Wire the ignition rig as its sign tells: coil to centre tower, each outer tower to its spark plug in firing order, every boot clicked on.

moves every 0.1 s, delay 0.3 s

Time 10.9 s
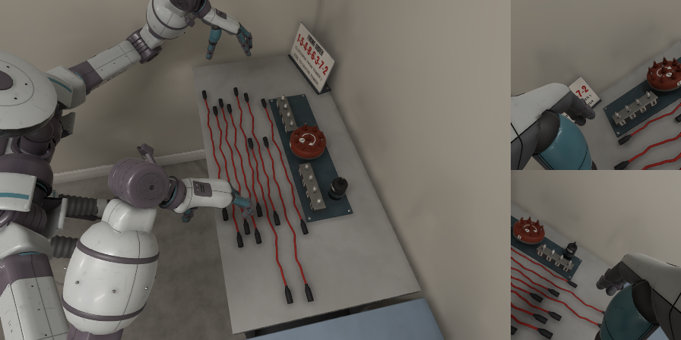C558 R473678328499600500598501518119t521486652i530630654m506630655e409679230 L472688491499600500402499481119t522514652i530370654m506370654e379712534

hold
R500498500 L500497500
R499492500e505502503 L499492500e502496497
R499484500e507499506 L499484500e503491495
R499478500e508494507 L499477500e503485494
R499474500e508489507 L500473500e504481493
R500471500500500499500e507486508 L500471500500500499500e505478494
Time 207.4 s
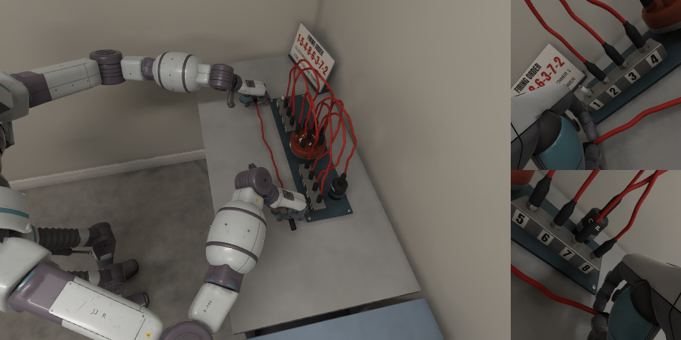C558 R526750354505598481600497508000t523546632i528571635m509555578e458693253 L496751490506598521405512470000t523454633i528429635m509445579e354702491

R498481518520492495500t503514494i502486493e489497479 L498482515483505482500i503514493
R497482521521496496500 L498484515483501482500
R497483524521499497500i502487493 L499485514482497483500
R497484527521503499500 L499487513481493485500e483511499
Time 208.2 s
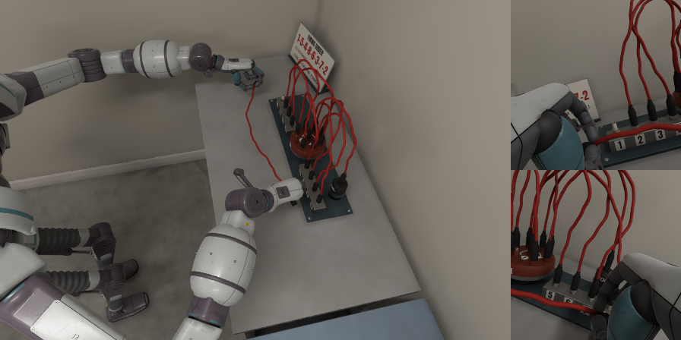C558 R524733373516591539595476518000t523546633i528570636m509556578e450695239 L496735499555580476418545463000t523454633i529430635m509444578e330708497

R496490534518509504500 L502492506482486492500
R495492535518509505500 L502493505482485493500
R495493536518509506500e499529531 L502494504482485494500
R495494536518509506500e498529533 L503495502481485495500
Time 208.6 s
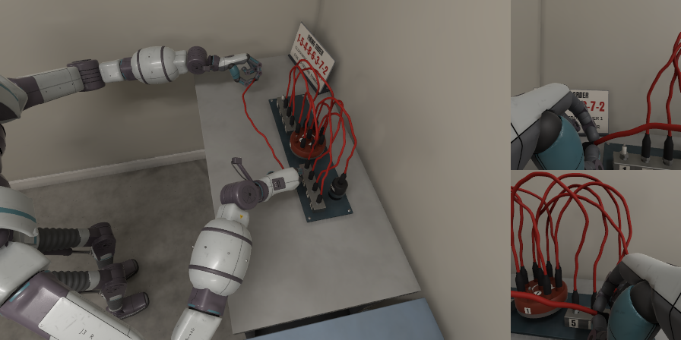C558 R523727387518578560597477501000t523546633i528570636m509556578e450706247 L497730503570563467433542439000t523454633i529430635m509444578e329722489

R495493536518508506500e497530535 L504494500481485495500
R494496536518508507500e493533537 L506497496481484496500
R495496536518507506500e491533538 L510497492482484496500
R494497535519507505500e487533538 L519498487481485496500
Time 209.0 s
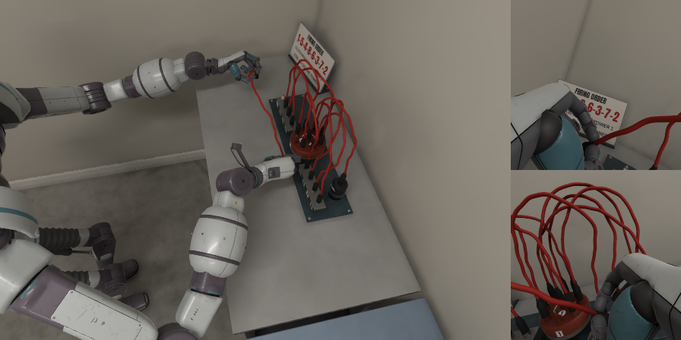C558 R521724400520564574598486485000t523546633i528570636m509556578e449714256 L498726504580549467449531420000t523454633i529430635m509444578e332735477

R494500534519506504500 L528500483481485495500e549520436
R495499532519506503500 L538501477481485495500e550508444
R495502528518505503500 L542504473483486496500e545498460
R497501518512503502500 L542503479489491497500e534488485
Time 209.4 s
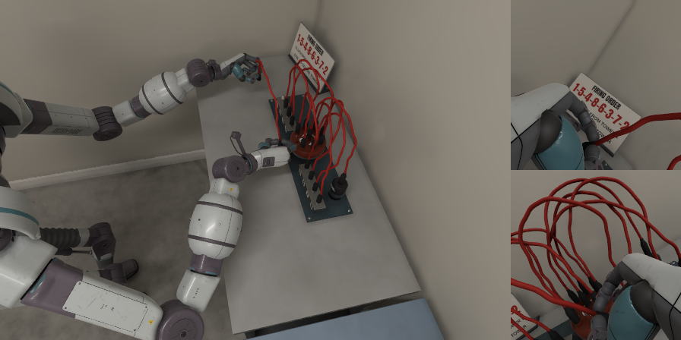C558 R518721418524542587596503473000t523546633i528570636m509556578e444731275 L504725501590534474470506405000t523454633i529430635m509444578e349751449

L536506487e524483505
L528506494e515483514
R499500500t502510495i501489494 L520506496e510487514
Rt502506497i500493497 L511504498e505492509
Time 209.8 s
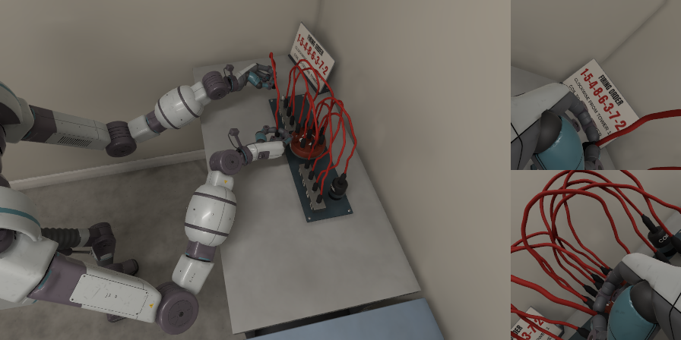C558 R517721427527525593594513469000t523546633i528570636m509556579e438739285 L520726493596524482485487402000t523454633i529430635m509444578e363748442

R500499500501500500500
Lt503490496i500510495
Lt502494498i499506497
hold
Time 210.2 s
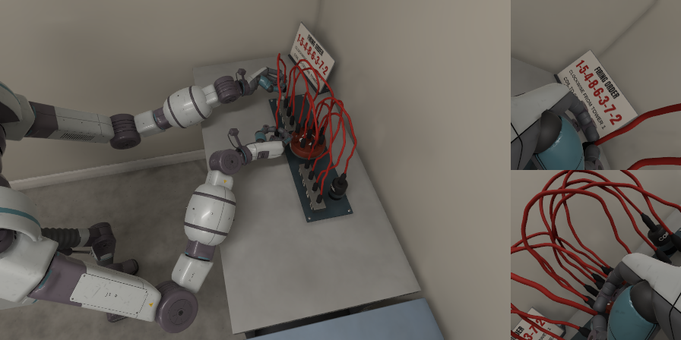C558 R517721427527525593594513469000t523545633i527570636m509556578e438740285 L527728492596524483486487402000t523454633i529430635m509444578e366744445

hold
hold
hold
hold
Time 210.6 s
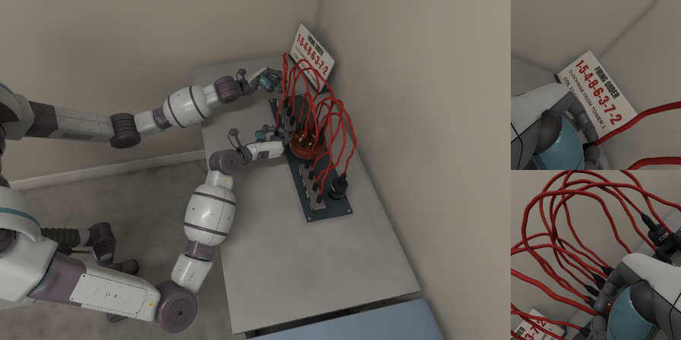C558 R517721427527524593594513469000t523545633i527571636m509556578e438740285 L527728492595524483486488402000t522455633i527429636m509444578e366744445

L499503500498500501500e499499504
L499506500497500501500e497498507
L499507500e496497509
L500507500e496498508
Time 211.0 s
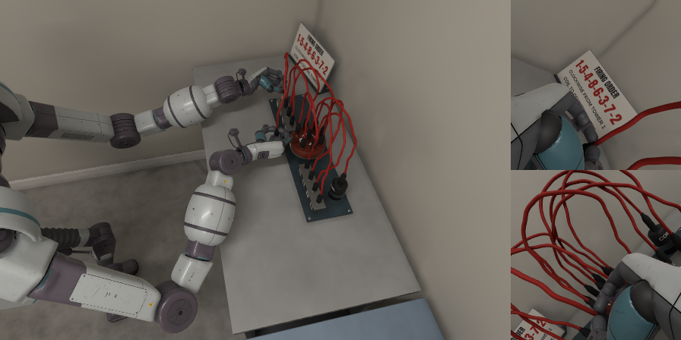C558 R517721427527524593594513469000t523545633i527571636m509556578e438740285 L527728492595524483486488402000t522455633i527429636m509444578e366744446

L500508500e497499504
L500508500e498501501
R500500500 L500505499
hold
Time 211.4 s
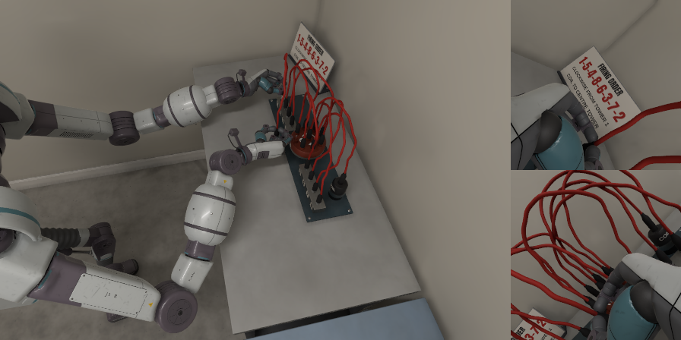C558 R517721427527524593594513469000t523545633i527571636m509556579e438740285 L527731492595525482486485402000t522455633i527429636m509444578e364743449

L500500500
hold
L500501500t503492497i502508496m500501501
L500506500t503488495i502511494
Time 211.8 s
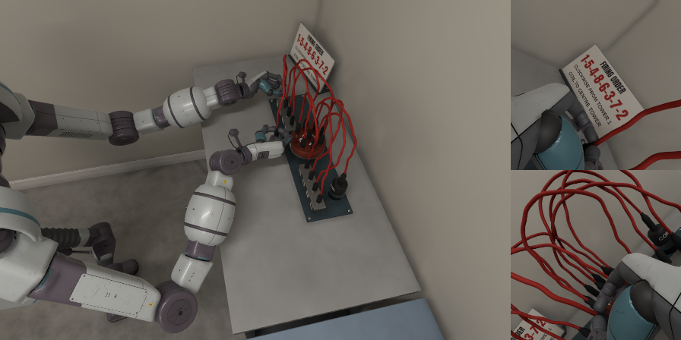C558 R517721427527524593594513469000t523545633i527571636m509556578e438740285 L527733492595524482486485402000t522455633i527429636m509444578e364744449

L499511500t503488494i502512493
L499514500
L499516500t504487494i503513493
L499521500t503484492i503515491
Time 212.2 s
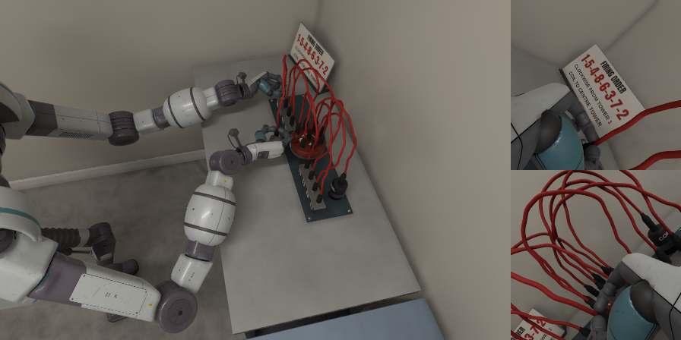C558 R517721427527524593594513469000t523545633i527571636m509556578e438740285 L527734492595525482486485402000t522454633i527429636m509445579e364744448

L499522501t504482491i503517490
L500521501t504480489i503519488m500499499
Lt504478487i504521486
Lt504475486i504523484
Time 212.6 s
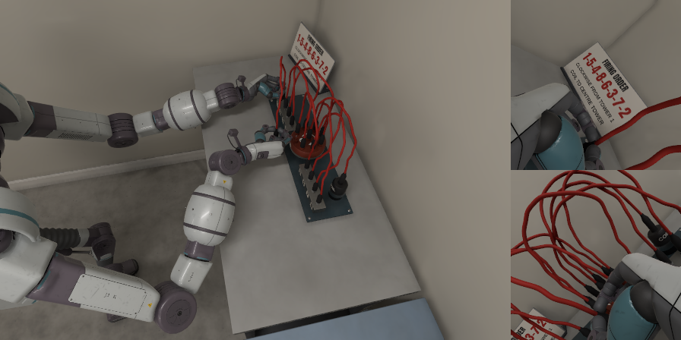C558 R516720427527524593594513469000t523545633i527571636m509556578e438740285 L527737492595524482485486402000t523454633i527430636m509445579e363745447

Li504523484
hold
hold
hold
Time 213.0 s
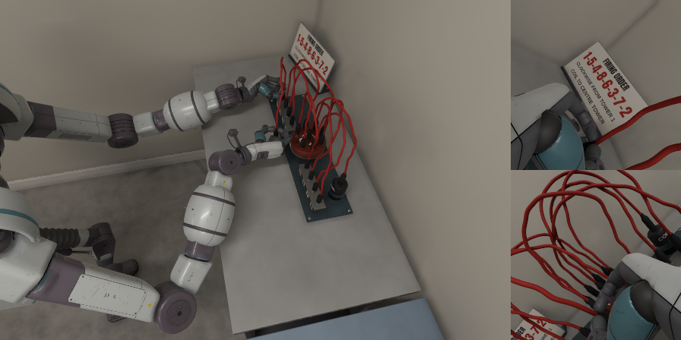C558 R516721427527524593594513469000t523545633i527571636m509556579e438740285 L527738492596524482485486402000t524454633i528430636m509444578e363745446

hold
hold
hold
L499512501t503479487i503521486m500501501
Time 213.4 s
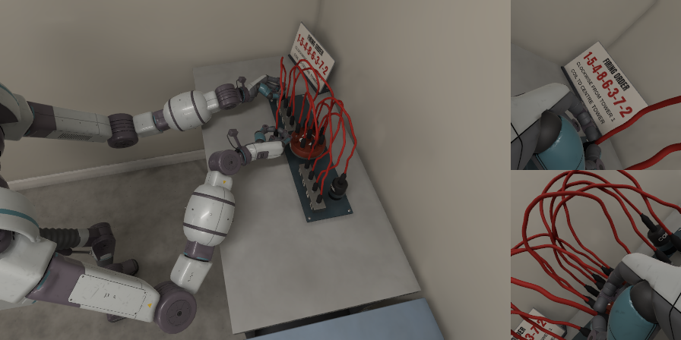C558 R516721427527524593594513469000t523545633i527571636m509556579e438740285 L527738492595524482485486402000t524454633i528429636m509444578e364745446

L499507501t501490494i501510493m500501506e497501502
L499503501t500503499i499497498m500500509e497500503
R501500501500501500500 L499500501t500508501i498492500m500501512e498500502
R502498501500505500500 L497499501t500508501i498492500m500501509e498500501
R503496501499510500500 L495498501t500507501i498494501e496501502
